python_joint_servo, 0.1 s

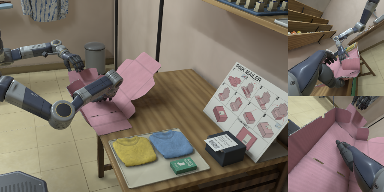R joints 20 66 -63 56 82 -84 -66, 567 -83 784, 2 -12 -99, -6 99 -12, 29, tips 56 104 74, 26 143 97, 5 153 102, -18 145 98, -39 118 91. L joints 75 56 -78 84 130 -70 -79, 480 210 881, 22 -63 -74, -25 70 -67, 70, tips 15 -3 124, 21 -88 125, 4 -88 125, -13 -88 122, -27 -88 109. Torso joints 465. Base. Camera 222 -1327 1596, 36 80 -49, 92 -38 5
right.servo_j([0.358, 1.159, -1.101, 0.974, 1.438, -1.461, -1.153])
right.gripper.move(0.029)
right.move_thumb(0.056, 0.104, 0.074)
right.move_index(0.026, 0.143, 0.097)
right.move_middle(0.005, 0.153, 0.102)
right.move_ring(-0.018, 0.145, 0.098)
right.move_little(-0.039, 0.118, 0.091)
left.servo_j([1.314, 0.981, -1.359, 1.462, 2.277, -1.221, -1.375])
left.gripper.move(0.070)
left.move_thumb(0.015, -0.003, 0.124)
left.move_index(0.021, -0.088, 0.125)
left.move_middle(0.004, -0.088, 0.125)
left.move_ring(-0.013, -0.088, 0.122)
left.move_little(-0.027, -0.088, 0.109)
torso.move(0.465)
base.move(0.000, 0.000, 0.000)

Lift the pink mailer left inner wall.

right.servo_j([0.341, 1.170, -1.126, 0.960, 1.409, -1.470, -1.132])
right.gripper.move(0.014)
right.move_index(0.027, 0.144, 0.096)
right.move_middle(0.004, 0.137, 0.117)
right.move_ring(-0.018, 0.144, 0.097)
right.move_little(-0.040, 0.123, 0.085)
left.servo_j([1.244, 1.014, -1.363, 1.553, 2.250, -1.093, -1.268])
left.gripper.move(0.067)
left.move_thumb(0.015, -0.006, 0.124)
left.move_little(-0.027, -0.090, 0.109)
torso.move(0.463)
